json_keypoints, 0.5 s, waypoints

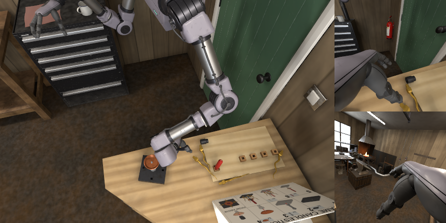R 503 -147 487, 22 52 -83, 88 25 40, 96, tips 15 -12 123, 26 105 124, 5 106 125, -16 106 122, -40 102 103. L 98 427 119, -58 14 -80, 22 97 0, 88, tips 15 5 124, 25 -98 125, 5 -98 125, -11 -40 66, -27 -37 59. Base. Camera 353 775 1100, -21 -48 -85, -91 41 -1
{"right": {"points": [476.1, -209.3, 586.2, 451.9, -161.8, 464.0, 554.0, -132.3, 510.3], "thumb": [15.0, -12.1, 123.1], "index": [25.9, 105.4, 124.4], "middle": [5.0, 106.3, 125.3], "ring": [-16.1, 106.2, 121.7], "little": [-39.7, 102.0, 103.2]}, "left": {"points": [167.9, 410.3, 214.4, 109.8, 479.5, 118.7, 85.7, 373.9, 118.3], "thumb": [14.8, 5.0, 124.1], "index": [25.2, -98.5, 125.4], "middle": [5.0, -98.1, 125.1], "ring": [-11.3, -40.0, 66.1], "little": [-27.0, -37.4, 59.4]}, "base": [0.0, 0.0, 0.000]}

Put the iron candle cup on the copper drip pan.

{"right": {"points": [476.4, -209.3, 586.6, 452.2, -161.8, 464.4, 554.3, -132.2, 510.7]}, "left": {"points": [140.4, 410.1, 207.1, 82.1, 477.2, 111.2, 59.1, 375.9, 110.5], "thumb": [14.8, 1.0, 124.1], "index": [25.2, -95.5, 125.4], "middle": [5.0, -95.2, 125.1], "ring": [-11.3, -40.0, 66.2], "little": [-27.0, -37.4, 59.5]}, "base": [-0.1, -0.4, 0.001]}
